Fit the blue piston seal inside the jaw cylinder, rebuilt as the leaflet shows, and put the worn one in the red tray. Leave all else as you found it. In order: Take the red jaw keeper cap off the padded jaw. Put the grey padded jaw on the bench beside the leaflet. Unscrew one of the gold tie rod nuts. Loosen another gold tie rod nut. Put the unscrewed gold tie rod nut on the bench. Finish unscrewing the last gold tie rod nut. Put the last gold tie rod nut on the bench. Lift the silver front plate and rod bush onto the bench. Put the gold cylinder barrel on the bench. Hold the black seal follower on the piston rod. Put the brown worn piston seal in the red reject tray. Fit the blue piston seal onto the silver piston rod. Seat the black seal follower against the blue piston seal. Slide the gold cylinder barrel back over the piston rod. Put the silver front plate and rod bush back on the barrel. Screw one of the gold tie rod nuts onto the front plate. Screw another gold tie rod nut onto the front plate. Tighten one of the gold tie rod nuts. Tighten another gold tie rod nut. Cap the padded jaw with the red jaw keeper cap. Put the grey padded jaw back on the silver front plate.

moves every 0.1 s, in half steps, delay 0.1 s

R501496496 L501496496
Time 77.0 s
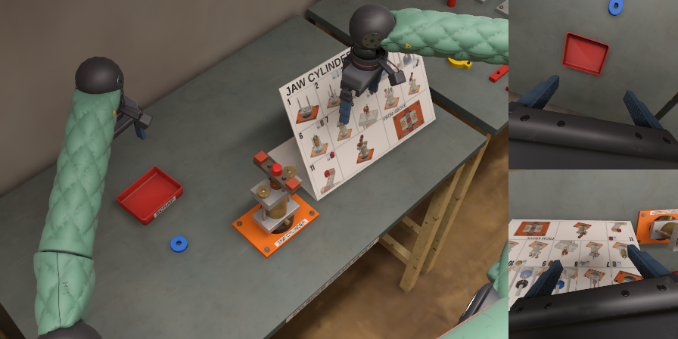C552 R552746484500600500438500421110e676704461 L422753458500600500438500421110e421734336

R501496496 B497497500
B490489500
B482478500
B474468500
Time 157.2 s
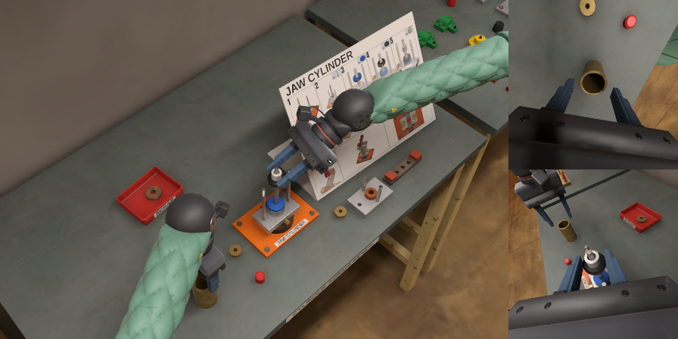C552 R504758443425554463456500590037e668713494 L467776396500600500568500426062e445727271

R500546498 L502528499
R500556498e479522511 L500524498
R501562496e476526513 L500514498
R501558496e477522511
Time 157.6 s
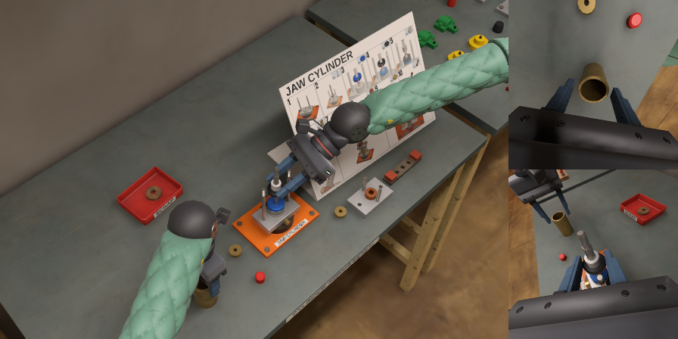C552 R504769443425554463456500590037e666716495 L467783396500600500568500426062e445728271

R501546496e477518509
R501532496e480516508
R500514498e484512506 L501498496
Re486510505
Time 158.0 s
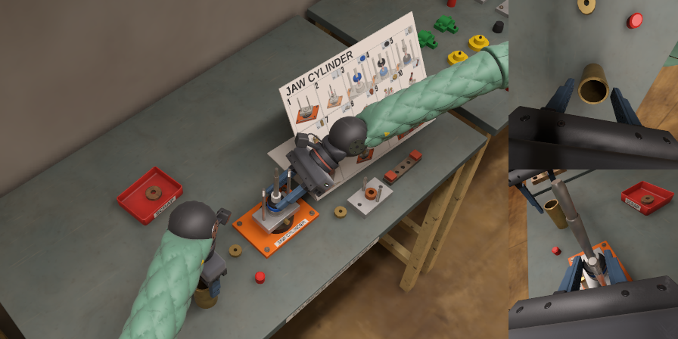C552 R504779443425554463456500590037e664719496 L467783396500600500568500426062e445728271

R500498498
hold
R500498498502500500539 L500498498500500500460
L500498498500500500460
L500496498500500500460
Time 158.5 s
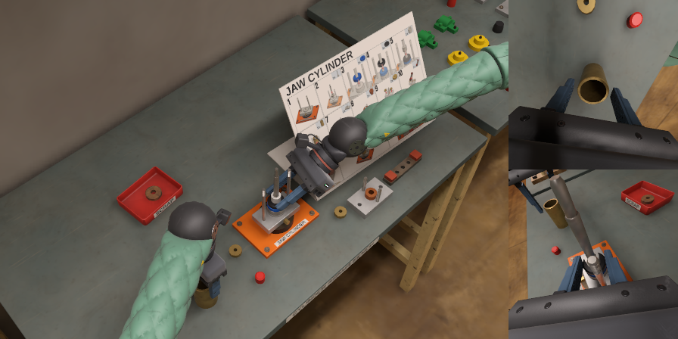C552 R504779443425554463455500590037e664719496 L467783396500600500568500426049e445728271

L500496498500500500490
L500496498500500500490
L500496498500500500490
R503494497 L500494498
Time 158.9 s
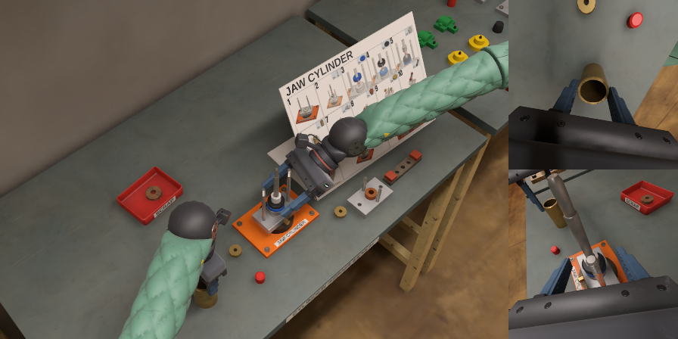C552 R504779443425554463456499590076e664719496 L467783396500600500568500426049e445728271

R510482500 L500476498
R519468507500500498500 L501450496
R536462513504498493500 L503420497
R549464520510496486500 L502396499e512462511
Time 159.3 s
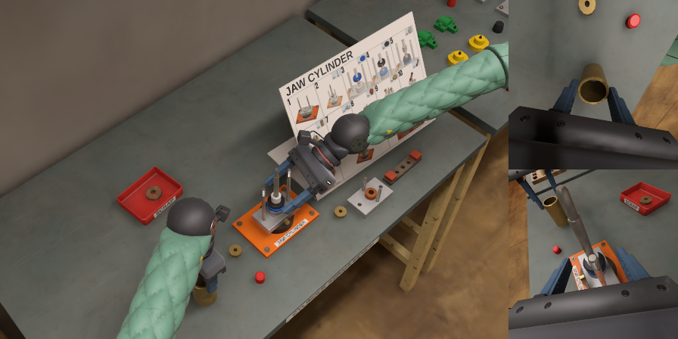C552 R506776444425555463456500590076e667719496 L467779396500600500567500426049e445727271

R560474525515494481500 L502386499e513458513
R567480530518492476500 L500384498e515456514
R569486531519490472500 L500388498e515458516
R569488529520490470500 L502388500e516458520
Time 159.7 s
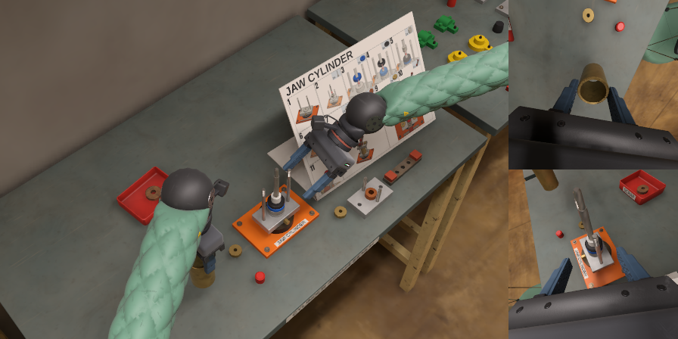C552 R518770450435568466452497588076e678718494 L467756396500600500568500426049e448717272

R574490524520492470500 L510390509e517458531
R576494516521492470500 L520400519e519458542
R580500511521490470500 L533416535e520460556
R581504507520490470500 L542436549e521466569
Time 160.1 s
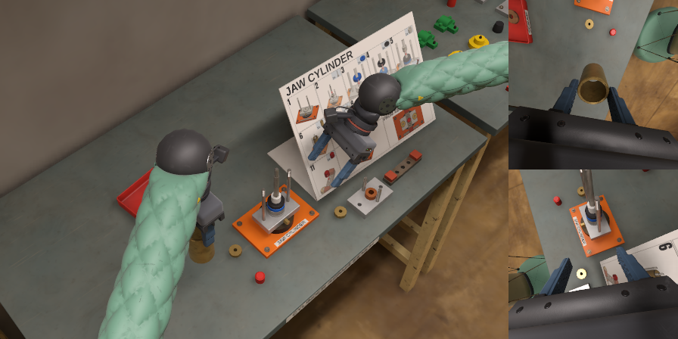C552 R536769456455586475445496583076e686714490 L470732399500600500568500426049e454705279

R581506505520492470500 L552462566e519474583
R580508502521492470500 L562476576e521480593
R574512501521490470500 L569486582e526480599
R564520501520490470500 L567490580e528486597
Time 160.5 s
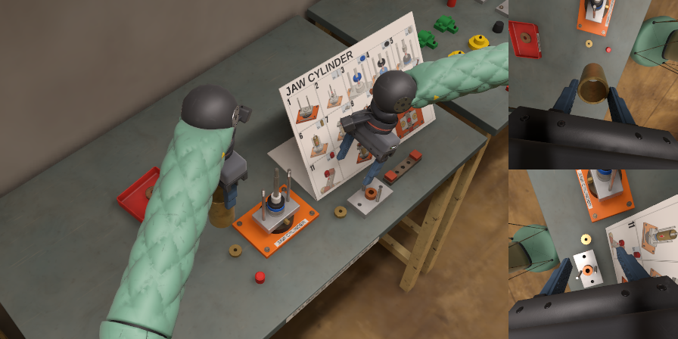C552 R551770458473595484439496580076e691713488 L481725412500600500568500426049e457700292

R548530499519492472500 L569492582e532488600
R529540499519492474500 L569492582e536490601
R513538497513494479500 L563494579e537492597
R505528497510496486500 L559496574e536496591
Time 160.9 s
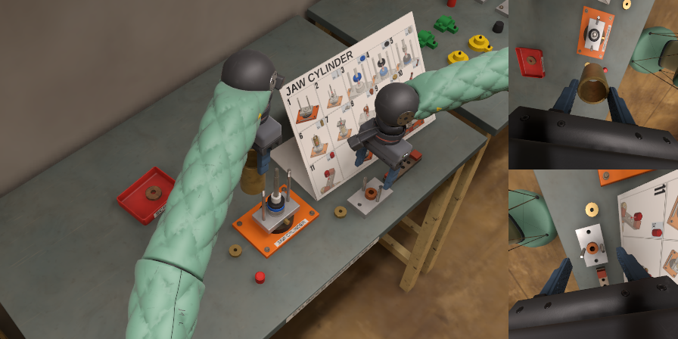C552 R562778458495600497433499575076e686706487 L497724433500600500568500426049e467695315

R503514497 L545506554e527504570
L531518532
L515524514
R499496496 L505526503
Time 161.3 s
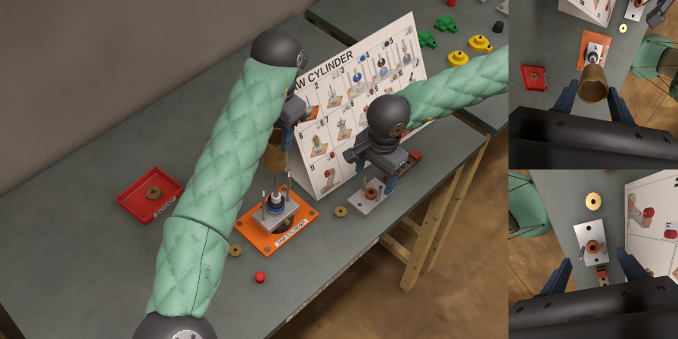C552 R562782458500600500433500574076e684705487 L506727444500600500568500426049e470695324

L499516498
L501504496
hold
hold
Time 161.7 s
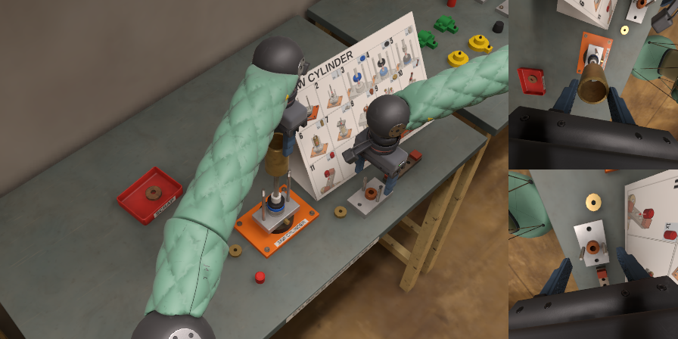C552 R562781458500600500433500574076e684705487 L506731444500600500568500426049e469697325

hold
hold
L499494496
hold
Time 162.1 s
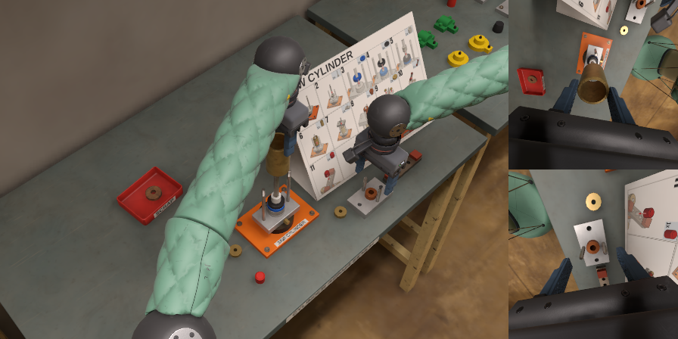C552 R562781458499600500433500574076e684705487 L506731444500600500568500426049e469697325

hold
hold
R501516496 L501514496
R501538496e481516512 L499538496
R500558498e478522515 L497566497
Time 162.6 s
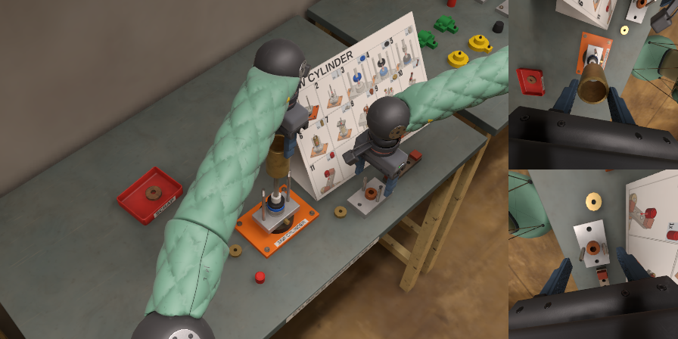C552 R562786458500600500433500574076e683707488 L506736444500600500568500426049e468699325

R500568500e475524517 L497580497
R502560499e478520513 L499588498
R503542497500502500500e481518512 L501578496
R501518496 L503556495
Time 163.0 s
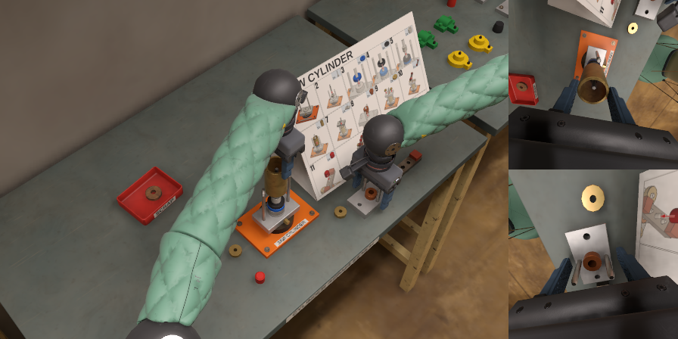C552 R562799458500600500433500574076e680711490 L506754445500600500568500426049e464707325

R501504496 L501538496
L501532496
L501532496
L500528498e497518512
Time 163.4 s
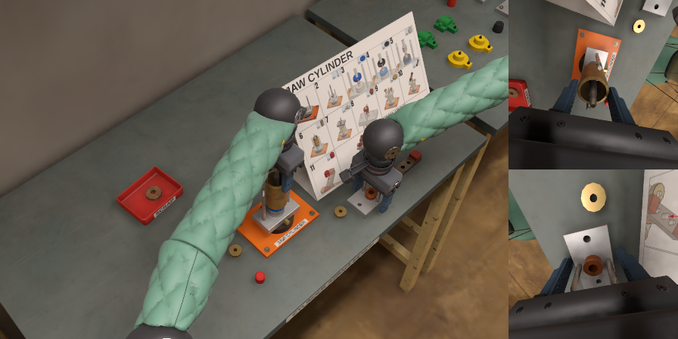C552 R562799458500600500433500574076e680711490 L506762444500600500568500426049e462710325

L500530498e497518512
L500528498
L501524496
L501512496
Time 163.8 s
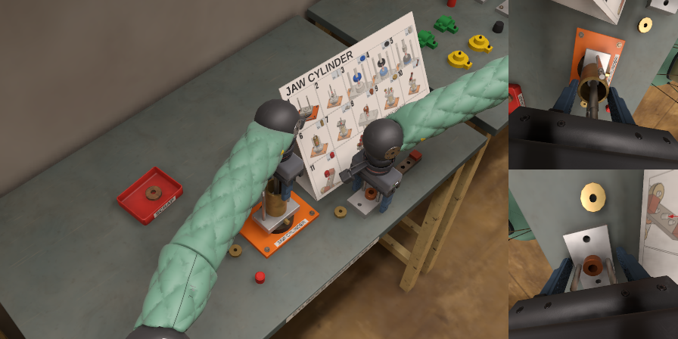C552 R562799458500600500433500574076e680711490 L506770445500600500568500426049e461713326

hold
hold
hold
R500496498500500500460 L500500498500500502514
R500496498502500500460 L500500498500500502512
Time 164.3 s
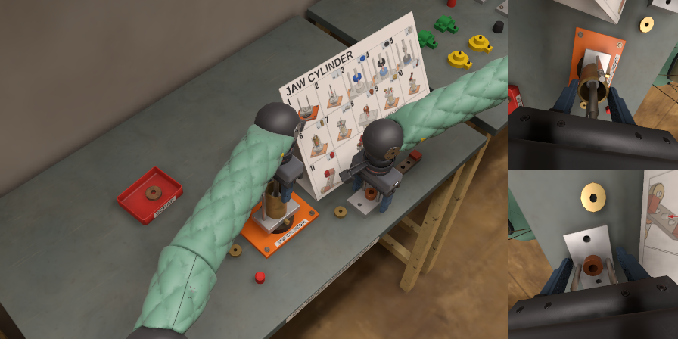C552 R562799458500600500433500574076e680711490 L506771444500600500568500426049e461714326

R500498498502500500460
R500498498500500500460
R500498498500500500490
R501498496500500500490
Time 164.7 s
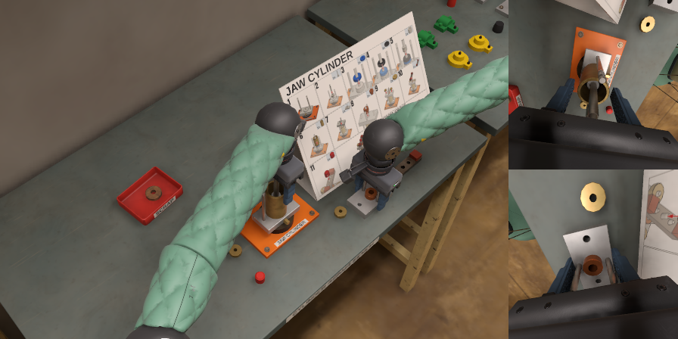C552 R562799458500600500433499574059e680711490 L506771444499600500568500426061e461714326

R501486496500500500490 L499488496
R501466496 L499476494502500499500
R501436496 L493468488505500495500
R501408496 L482468479508500492500
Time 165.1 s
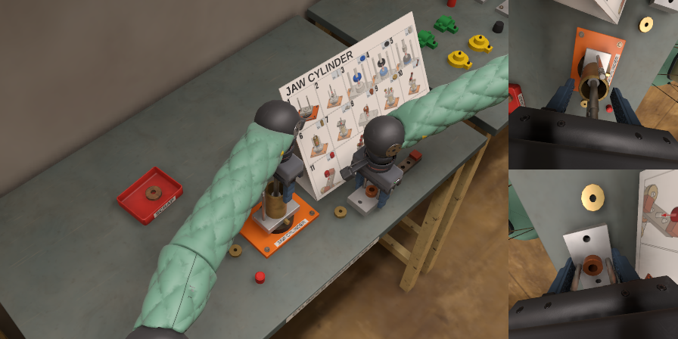C552 R562793458499600500433499574059e682709489 L505768444501600501567501426061e460713324

R499392496e508476485 L467476465513500487500
R499386498e505478487 L453486454519502480500
R499388498 L445496448523500475500
R499386498 L443506445523500473500
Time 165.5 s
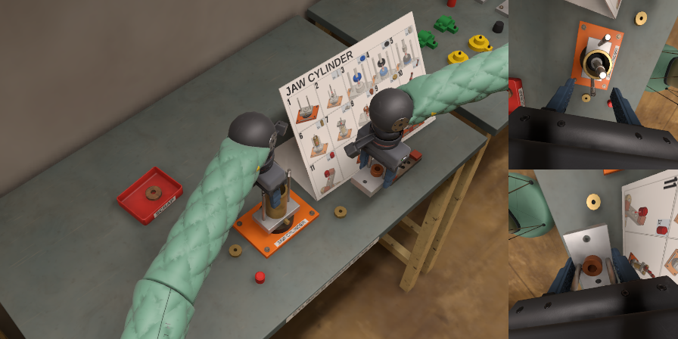C552 R562771458499600501433499574059e685703485 L496765435514598514567501426061e451721307

R493388494 L448520449525500473500e458576408
R483392492 L455540456525500473500
R467404490e457454484 L462556460525500473500
R450426486 L465564465525500471500
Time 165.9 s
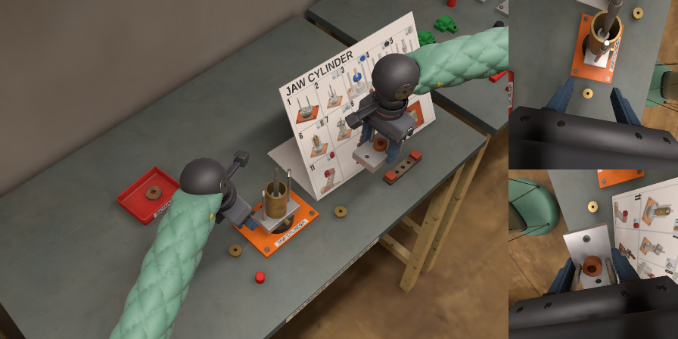C552 R559749457499600501433499575059e683694480 L486773426533589531567501426061e443738286

R429446479 L470568470525500473500
R412464473500498500500 L480568479524500475500
R402478471 L489560487520500478500
R398488472500500500500e382464486 L495546495514500483500
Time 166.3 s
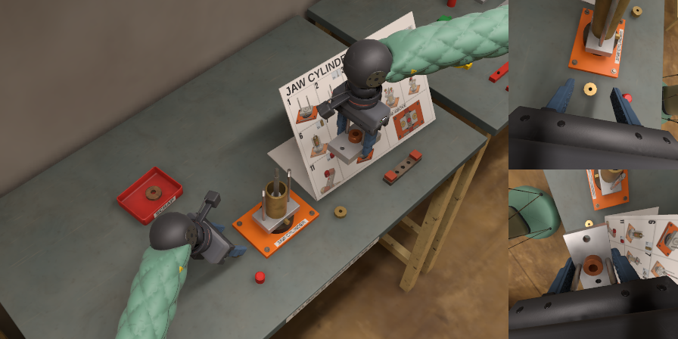C552 R541741452500600500433500574059e665682476 L481788422549575545567500426061e440759272

R398490472e380472488 L500526498509500490500
R396492471e375494497
R402494472e380512504
R409498474e386528512
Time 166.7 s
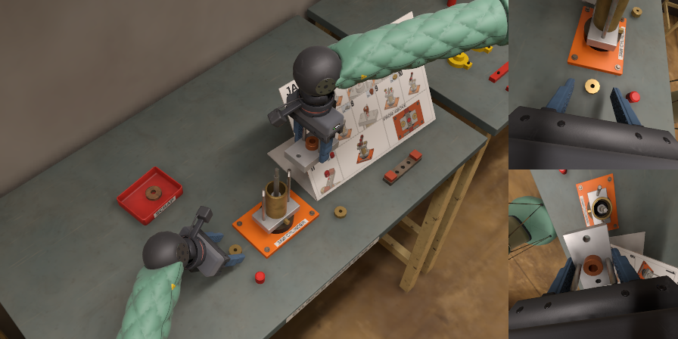C552 R521740447501600500433500574059e648678474 L481791421552571548567500426061e440763270

R425504480e404536514
R452516486e432530510
R475526492
R493526496
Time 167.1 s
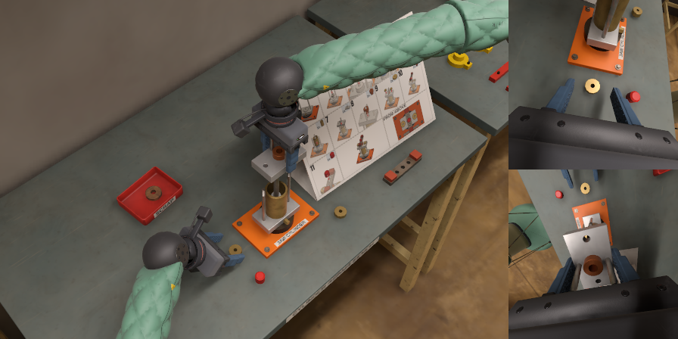C552 R506744444500600500433500574059e629683476 L480791421552571547567500426061e440763270

R500520498
R502508500
R502498500
hold
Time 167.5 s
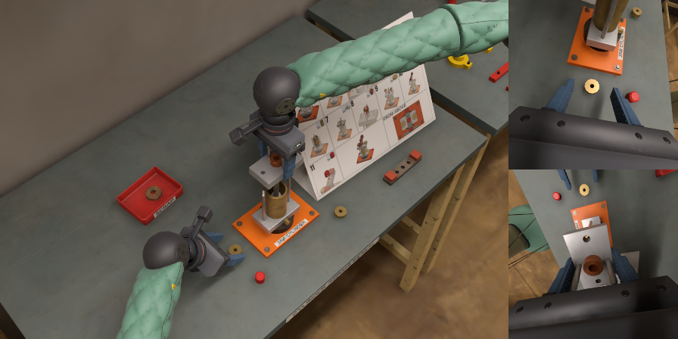C552 R506748443500600500433500574059e628684477 L481791421552571548567500426061e440763270

R502494499
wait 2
R504496501 L504498501
L505498503
R504494501
hold
